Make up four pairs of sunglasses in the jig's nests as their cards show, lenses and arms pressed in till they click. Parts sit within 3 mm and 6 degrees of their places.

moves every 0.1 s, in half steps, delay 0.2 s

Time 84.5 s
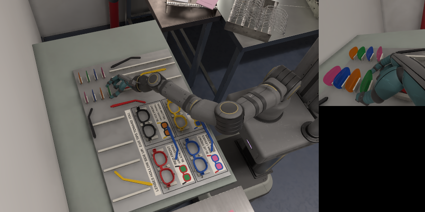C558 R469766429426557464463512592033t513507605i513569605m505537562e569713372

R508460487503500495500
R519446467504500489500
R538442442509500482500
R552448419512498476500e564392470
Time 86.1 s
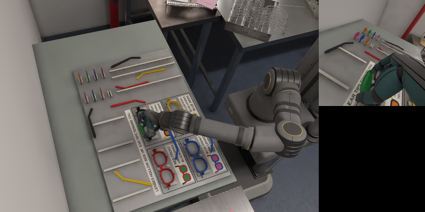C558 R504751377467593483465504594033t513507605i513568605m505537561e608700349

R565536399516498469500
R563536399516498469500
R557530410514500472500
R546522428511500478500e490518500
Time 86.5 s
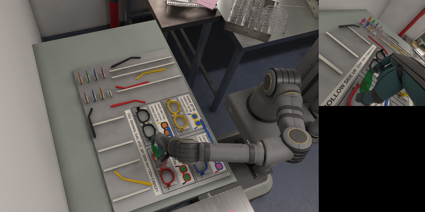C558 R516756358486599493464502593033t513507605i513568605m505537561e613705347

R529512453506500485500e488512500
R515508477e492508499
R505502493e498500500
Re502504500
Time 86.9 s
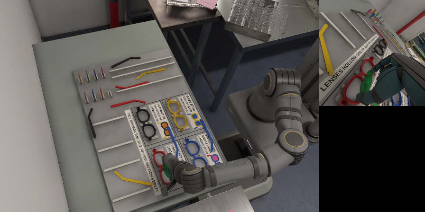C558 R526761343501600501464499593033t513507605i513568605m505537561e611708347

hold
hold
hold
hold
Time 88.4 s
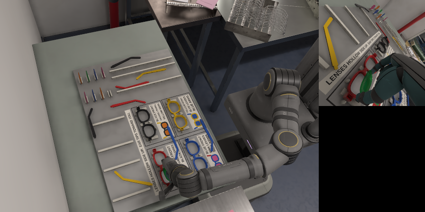C558 R526764343506600501464501593033t513507605i513568605m505537561e608709347

hold
hold
hold
hold
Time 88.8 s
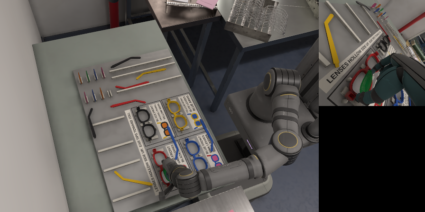C558 R526765343507600501464502593033t513507605i513568605m505537561e608710347

hold
Rt500499500i500501500
Rt500498500i500502500
Rt500497500i500503500
Rt500496500i500506500
Rt500498500m500500501
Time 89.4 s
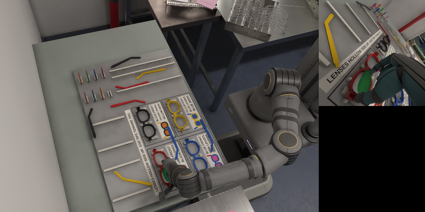C558 R526765343507600501464502593035t513506605i513570605m505537561e608710347

hold
R496498503498500500500
R487486506492498499500m500500501
R471472510482496499500
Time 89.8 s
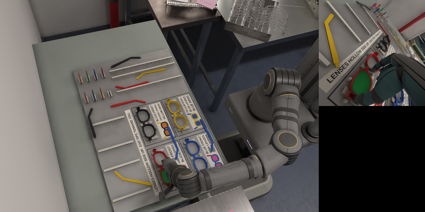C558 R526765343506600501464502593040t513503605i513575605m505537561e608710347

R445460523465494499500
R418454535452490503500
R400454546447488510500
R391458553446490516500
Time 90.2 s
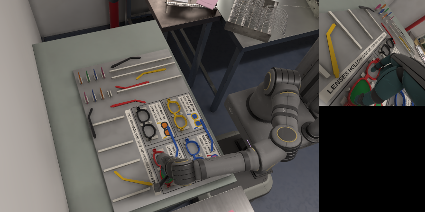C558 R518759346507598482461519590040t513503605i513575605m505537562e603702350

R390466563453494523500e442454541
R394472573458498531500e447466538
R404482586469502535500e457476535
R414490596478506538500e462480532
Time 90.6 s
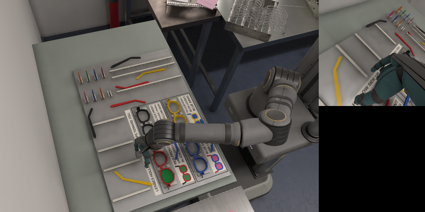C558 R500753354499590456454538580040t513503605i513575605m505537562e595694355

R427500606487512536500e468488527
R440504612493516535500e471490525
R452512619497518535500e475496522
R458514622501520534500
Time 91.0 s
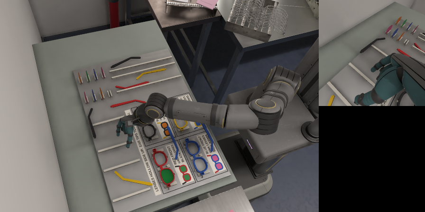C558 R483751373475580445448537577040t513503605i513575605m505537562e586690363

R460516622503520534500
R460516620503520534500e462504532
R460516622503520532500e458516533
R460518622505522532500e456536527
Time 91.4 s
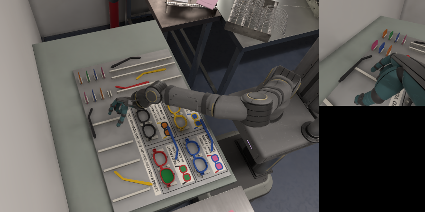C558 R475753393455573449451526583040t513503605i513575605m505537562e582689366

R464516621505522532500e456558519
R467514616505522530500
R476508597504518526500
R485504571503514518500
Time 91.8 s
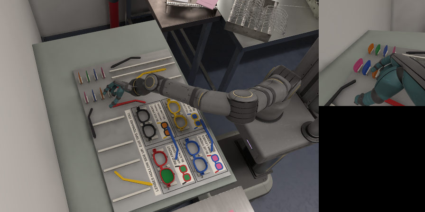C558 R468756415435564459458515589040t513503605i513575605m505537562e574695372

R494500539502508512500
hold
hold
R500500500
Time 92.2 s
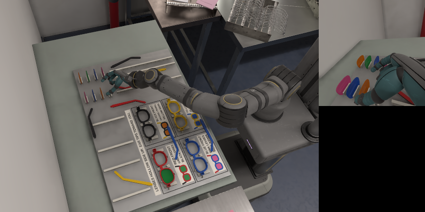C558 R465757428426557465464509593040t513503605i513575605m505537562e569704374

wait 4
R500500498
hold
hold
hold
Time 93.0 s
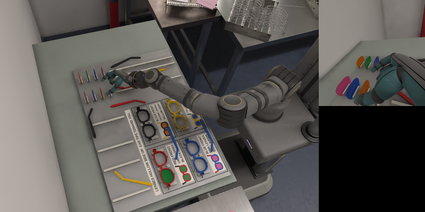C558 R465757427425557465464509593040t513503605i513575605m505537562e569705373

R492520499497500496500
R484538498
R481544497497498496500
R485536496498498498500
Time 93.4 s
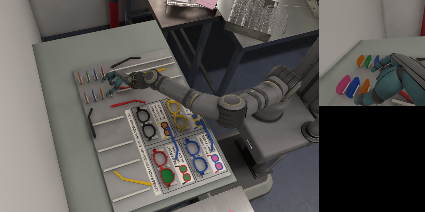C558 R464759427426557465464510593040t513503605i513575605m505537562e569705374

R489526496
R491516497
R496508499
hold
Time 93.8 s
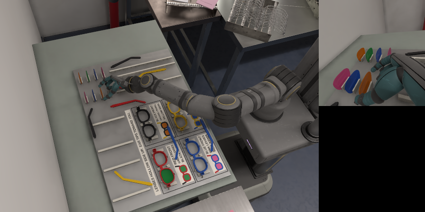C558 R462765426427557464463512592040t513503605i513575605m505537562e567709376

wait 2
Rt500504500i500496500
hold
Ri500496500
Rt500503500i500496500
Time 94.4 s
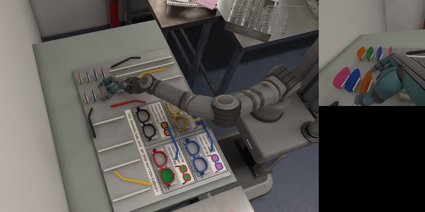C558 R461766426427557464463512592039t513504605i513574605m505537562e566710377

Rt500503500
Rt500499500i500499500
Rt500499500i500499500
Rt500500499m500500499
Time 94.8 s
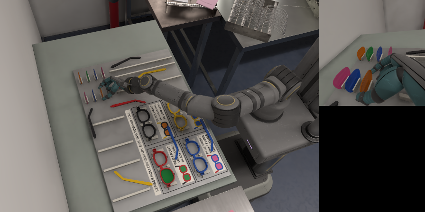C558 R461766426427557464463512592032t513508605i513569605m505537562e566710377

R500494500t500501500
R500480500i500499500
R500460500500500498500t500502500i500498500m500500499
R500438498
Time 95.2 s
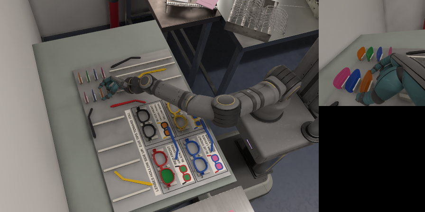C558 R461766426427557464463512592033t513507604i513569605m505537561e566710377

R502424484499496496500
R506418461501488492500t500501500
R514434433502480484500e530422497
R522464410504474475500e533442489
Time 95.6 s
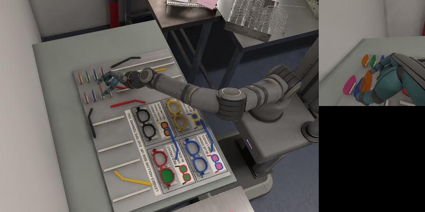C558 R462753423429559462461513591032t513508604i513569606m505537561e569697377

R533496396505470469500e533466477
R544514394507472465500e534484469
R557520400510474460500e536496458
R569520408515480455500e541506451
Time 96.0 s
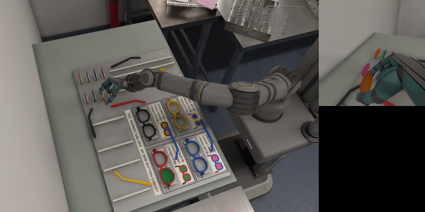C558 R467749407445569454450517585032t513508604i513569606m505537561e573689375

R581516421521486452500e544514447
R591510435527492451500e550518446
R598500453533500452500e552524445
R599488471540508457500e555526449
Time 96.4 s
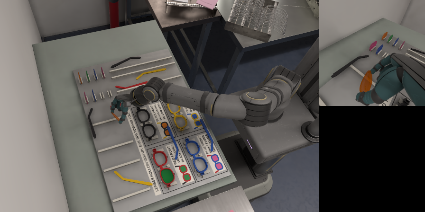C558 R483753389475588458447524581032t513508604i513569606m505537561e583690364

R597482485545514463500e555536451
R593478498548518468500
R578496504543518477500
R556532508534514487500
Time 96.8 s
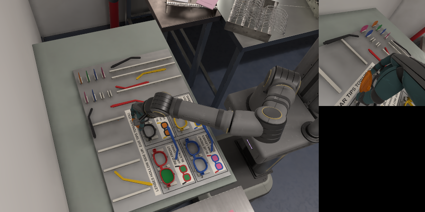C558 R501751386496599484458513590032t513508604i513569606m505537561e594696355

R533556505521510493500
R515560504
R505544503504502497500
hold
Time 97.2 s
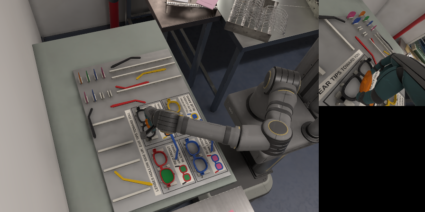C558 R509758387501600500465500594032t513508604i513569606m505537561e598704351

hold
hold
hold
R496506501499500504500
R496512499499500506500
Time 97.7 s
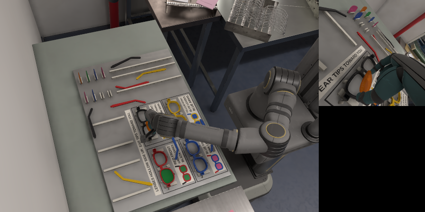C558 R510761387502600501465500594032t513508604i513569606m505537561e597705351

R496516499
R498516500
R500512502
R503508504
